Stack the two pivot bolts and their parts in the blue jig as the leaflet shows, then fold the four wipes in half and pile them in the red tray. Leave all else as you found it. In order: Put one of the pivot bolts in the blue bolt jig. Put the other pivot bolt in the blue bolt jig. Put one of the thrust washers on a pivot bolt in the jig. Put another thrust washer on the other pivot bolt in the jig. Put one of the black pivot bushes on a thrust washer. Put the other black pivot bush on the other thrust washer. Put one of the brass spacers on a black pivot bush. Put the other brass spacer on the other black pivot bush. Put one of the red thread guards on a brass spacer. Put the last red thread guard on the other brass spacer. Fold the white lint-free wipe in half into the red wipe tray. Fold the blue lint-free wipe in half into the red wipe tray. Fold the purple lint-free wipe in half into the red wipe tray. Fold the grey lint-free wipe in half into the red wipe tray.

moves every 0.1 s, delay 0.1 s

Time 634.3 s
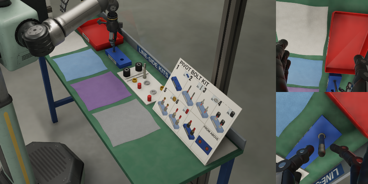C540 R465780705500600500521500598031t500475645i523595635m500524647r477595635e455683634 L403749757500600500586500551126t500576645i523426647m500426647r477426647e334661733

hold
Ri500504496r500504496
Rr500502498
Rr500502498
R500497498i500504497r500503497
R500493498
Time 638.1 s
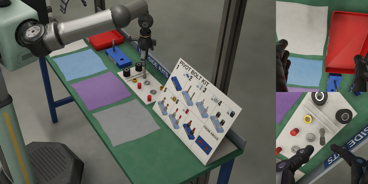C540 R511772645500600500521500598032t500474645i523603629m500524647r477600632e481674581 L403749757500600500586500551126t500576645i523426647m500426647r477426647e334661734

hold
Rt500501500m500499500r500503497
R499500499
R499502499t500505499i500498501m500492498r500502498
R499504499t500502500i500501500m500498500r500503497
R499506499t500504499i500501500m500495499
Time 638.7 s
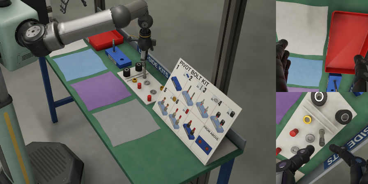C540 R511773646500600500521500598026t500477645i523601630m500520646r477599633e481674581 L403749757500600500586500551126t500576645i523426647m500426647r477426647e334661734

R499508499t500501500m500501501r500503498e499501507
R500510499e500505508
R500510500r500504496e501509506
R499511499t500499500i500501499m500501500e502512504
R499509499i500502498e502511503
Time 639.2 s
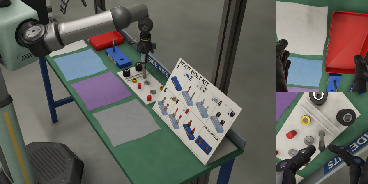C540 R511778646500600500521500598025t500478645i523601631m500520647r477601630e482676582 L403749757500600500586500551126t500576645i523426647m500426647r477426647e334661733

R499507498e502511503
R499504499
R499503499
hold
hold
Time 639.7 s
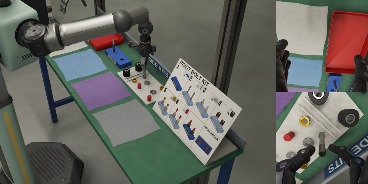C540 R511782646500600500521500598026t500477645i523601631m500521647r477603629e483680582 L403749757500600500586500551126t500576645i523426647m500426647r477426647e334661734

hold
Rt500503500i500502498m500497500
Rt500504500m500495500
Rt500504500m500495500
Rt500504500m500495500
Rt500504500m500495500
Rt500504500m500495500
Rt500504500m500495500
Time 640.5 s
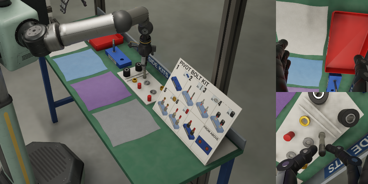C540 R511782646500600500521500598014t500482645i523600631m500514647r477603629e483680582 L403749757500600500586500551126t500576645i523426647m500426647r477426647e334661734

Rt500502501m500499500
Rt500504498i500501499m500491496r500498502
Rt500510495i500498501m500482491r500495504
Rt500515493i500495504m500476487r500494505
Ri500494504m500478489r500494505
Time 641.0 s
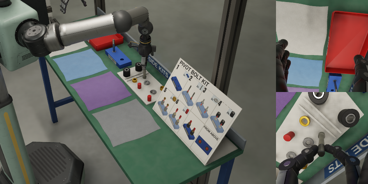C540 R511782645500600500521500598008t500485644i523597634m500511646r477600631e483680582 L403749757500600500586500551126t500576645i523426647m500426647r477426647e334661734

Ri500496503m500477489r500494505
Ri500498502r500493505
Ri500499500m500478489r500493504
Rr500493504
Ri500498501r500493504
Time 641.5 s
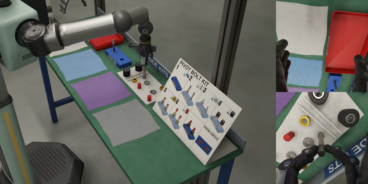C540 R511782646500600500521500598008t500485644i523589640m500510646r477589639e483680582 L403749757500600500586500551126t500576645i523426647m500426647r477426647e334661734

R499497499i500494503r500493504
R499494499i500493504r500493503
R499489500r500494503
R499484500i500495502r500495502
R498478500
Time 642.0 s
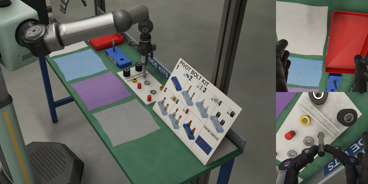C540 R511779646500600500521500598008t500485644i523582644m500510646r477580644e482679582 L403749757500600500586500551126t500576645i523426647m500426647r477426647e334661734

R497473500
R494472504i500498501
R489474511
R484481517
R481490520499500500500
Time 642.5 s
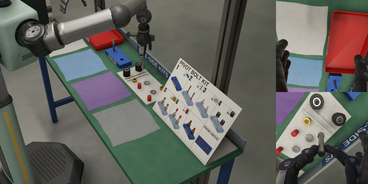C540 R508766649500600500521500598008t500485644i523578645m500510646r477578644e481673582 L403749757500600500586500551126t500576645i523426647m500426647r477426647e334661734

R480496522e494497523
R479499523e494498523
R479499522e494500522
R479499522
R479499522
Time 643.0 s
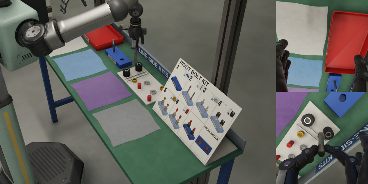C540 R497765661500600499521501598008t500485644i523577645m500510646r477578644e478671591 L403749757500600500586500551126t500576645i523426647m500426647r477426647e334661733

R479498523
R479499522
R479499522e490498523
R479499522e487493524
R479500522e487497525
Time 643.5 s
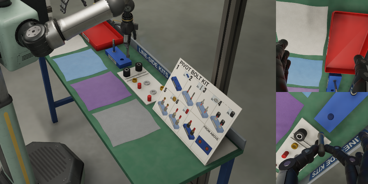C540 R486765674500600499521501598008t500485644i523577645m500510646r477578644e475671602 L403749757500600500586500551126t500576645i523426647m500426647r477426647e334661733

R481505520e489504523
R484513517e491509521
R489518511
R494518505
R498515500
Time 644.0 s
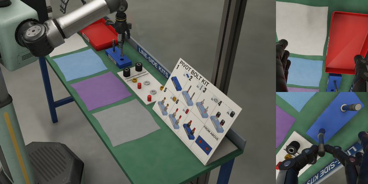C540 R478771684500600499521501598008t500485644i523577645m500510646r477578644e470673613 L403749757500600500586500551126t500576645i523426647m500426647r477426647e334661733

R500509498
R500505498
hold
hold
hold
R499499498
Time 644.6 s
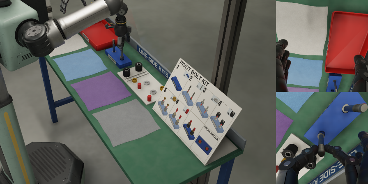C540 R478775684500600499521501598008t500485644i523577645m500510646r477578644e470676614 L403749757500600500586500551126t500576645i523426647m500426647r477426647e334661733

hold
hold
R500499499
R499500500
R499500500
R499501500
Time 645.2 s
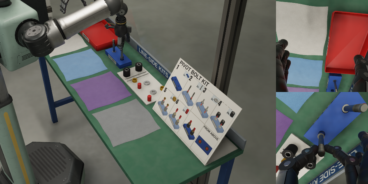C540 R478776684500600500521500598008t500485644i523577645m500510646r477578644e470676614 L403749757500600500586500551126t500576645i523426647m500426647r477426647e334661733

R499501499
R499502499
R500502499
R500502498
R500502498
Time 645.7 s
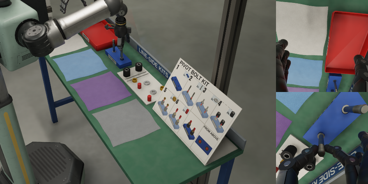C540 R478777684500600500521500598008t500485644i523577645m500510646r477578644e470677615 L403749757500600500586500551126t500576645i523426647m500426647r477426647e334661733

R499502498
R499502499
R499502499
R500502498
R500502498
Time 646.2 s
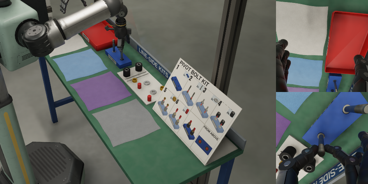C540 R478779684500600500521500598008t500485644i523577645m500510646r477578644e470679615 L403749757500600500586500551126t500576645i523426647m500426647r477426647e334661733

R499502498
R499502499
R499502499
hold
R500499499
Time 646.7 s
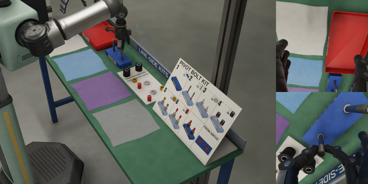C540 R478780684500600500521500598007t500485644i523577645m500510646r477578644e470679615 L403749757500600500586500551126t500576645i523426647m500426647r477426647e334661733

R500499499
hold
R499499498
hold
hold
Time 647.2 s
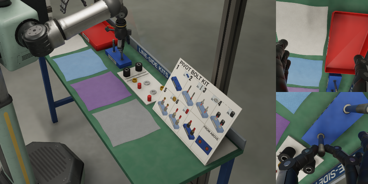C540 R478780684500600499521501598007t500485644i523577645m500510646r477578644e470679615 L403749757500600500586500551126t500576645i523426647m500426647r477426647e334661733

Rm500480490r500500501
Rt500507498i500503498m500486494r500503499
Rt500489505i500511494m500510504r500509496
Rt500463507i500514492m500533506r500514492
Rt500446502i500518489m500552503r500518489
Rt500452497i500515489m500544499r500516489
Rt500468493i500511492m500533494r500511492
